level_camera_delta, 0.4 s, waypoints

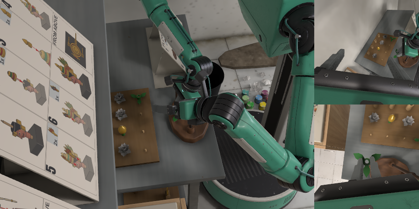R 17 1222 911, -36 92 -17, -42 0 91, 18. L 0 945 725, -64 55 53, 77 43 47, 110. Camera 1467, -4 79 61, 100 5 0

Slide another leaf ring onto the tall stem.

R551467545501513499482 L500500500500500500500
